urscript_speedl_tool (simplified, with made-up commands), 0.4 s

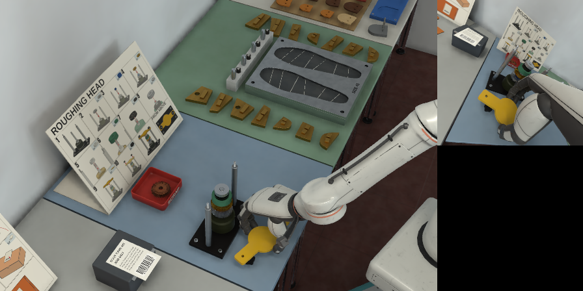R 116 1286 868, 0 100 0, -71 0 70, 68, tips 21 23 177, 34 112 178, 9 111 178, -14 58 82, -31 59 74. Base. Camera 1350, 0 73 68, 100 0 0

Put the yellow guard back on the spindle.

speedl(in_tool([0.004, 0.031, -0.232, 0.00, 0.01, -0.23]), a=5)
rq_move(156)
set_thumb([0.000, 0.000, 0.000])
set_index([0.000, 0.000, 0.000])
set_middle([0.000, 0.000, 0.000])
set_ring([-0.002, 0.004, -0.003])
set_little([-0.001, 0.002, -0.001])
set_base([0.000, 0.000, 0.000])
